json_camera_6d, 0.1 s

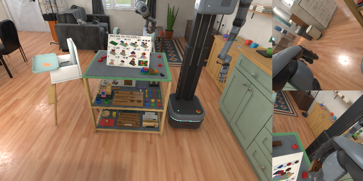R 122 -531 1381, -3 81 59, 84 -30 45, 26, tips 16 24 123, 25 67 124, 6 66 125, -13 42 57. L 893 -117 1616, 12 91 41, 55 -40 73, 96, tips 17 13 122, 29 -106 123, 6 -107 125, -18 -107 121. Base. Camera 1520, 2 -81 -59
{"right": {"position": [0.122, -0.531, 1.381], "rotation": [-0.539, -0.509, 0.671, 0.842, -0.300, 0.448], "gripper": 0.026, "thumb": [0.016, 0.024, 0.123], "index": [0.025, 0.067, 0.124], "middle": [0.006, 0.066, 0.125], "ring": [-0.013, 0.042, 0.057]}, "left": {"position": [0.893, -0.117, 1.616], "rotation": [-0.830, -0.139, 0.541, 0.546, -0.402, 0.735], "gripper": 0.096, "thumb": [0.017, 0.013, 0.122], "index": [0.029, -0.106, 0.123], "middle": [0.006, -0.107, 0.125], "ring": [-0.018, -0.107, 0.121]}, "base": [0.000, 0.000, 0.000]}

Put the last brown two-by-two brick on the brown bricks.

{"right": {"position": [0.128, -0.476, 1.366], "rotation": [-0.400, -0.543, 0.738, 0.916, -0.218, 0.337], "gripper": 0.011, "thumb": [0.020, 0.054, 0.113], "index": [0.024, 0.052, 0.120], "middle": [0.006, 0.051, 0.118], "ring": [-0.013, 0.041, 0.057]}, "left": {"position": [0.892, -0.117, 1.616], "rotation": [-0.829, -0.138, 0.541, 0.546, -0.402, 0.735], "gripper": 0.096, "thumb": [0.017, 0.013, 0.122], "index": [0.029, -0.106, 0.123], "middle": [0.006, -0.107, 0.125], "ring": [-0.018, -0.107, 0.121]}, "base": [0.000, 0.000, 0.000]}
